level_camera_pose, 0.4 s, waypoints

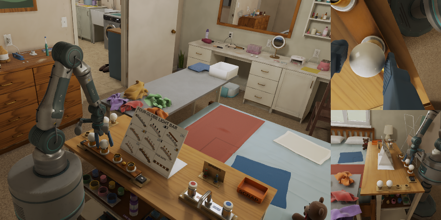R -330 962 1325, 0 100 1, -99 0 -14, 65. Base. Camera 1863, 3 46 89, 100 -7 0
R417740581500600501401500486065 B500500500

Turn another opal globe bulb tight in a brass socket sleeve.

R421741576500600500444500417065
